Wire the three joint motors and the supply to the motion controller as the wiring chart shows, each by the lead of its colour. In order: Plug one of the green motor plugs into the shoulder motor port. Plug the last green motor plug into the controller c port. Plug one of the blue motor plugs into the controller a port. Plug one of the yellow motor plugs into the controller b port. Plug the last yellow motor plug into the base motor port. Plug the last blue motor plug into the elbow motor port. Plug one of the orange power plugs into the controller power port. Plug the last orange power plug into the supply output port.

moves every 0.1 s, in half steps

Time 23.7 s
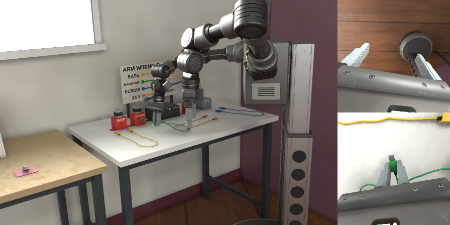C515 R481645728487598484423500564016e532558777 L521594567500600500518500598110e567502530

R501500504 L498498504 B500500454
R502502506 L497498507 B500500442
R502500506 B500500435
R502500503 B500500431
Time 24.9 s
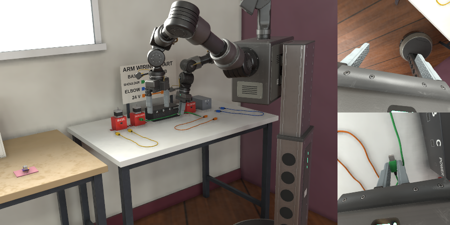C515 R515645779482598490453500589016e583558804 L490594615500600500555500584110e517502564

hold
L501500502
hold
hold
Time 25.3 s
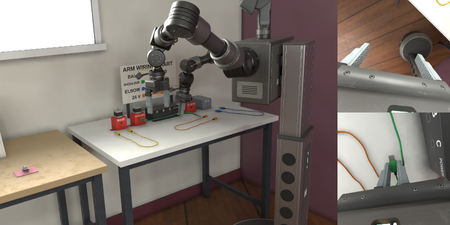C515 R515645779482598490453500588016e583558804 L490594615500600500555500584110e517502563

hold
R498494501500512500500
R497486502500526500500
R495476503500548500500
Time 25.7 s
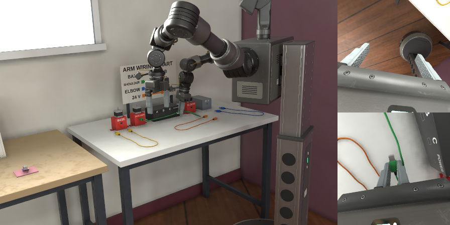C515 R515643779481598493466500594016e583558804 L490594615500600500554500584110e517502563

R492466503500566500500
R489462502500580500500
R485464503500588500500e471470478
R479478504502592499500e460466464
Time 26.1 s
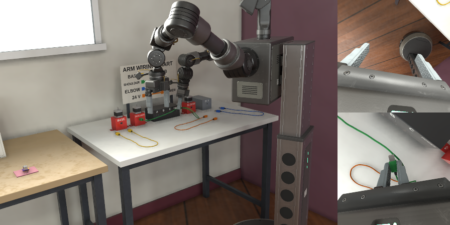C515 R512636780480598505526500597016e580555802 L490594615500600500554500584110e517502563

R473494503502590499500e452476452 Le500500500
R472516504500580500500e454500451
R472532511500570500500e462520453
R478542517500552500500e469532460
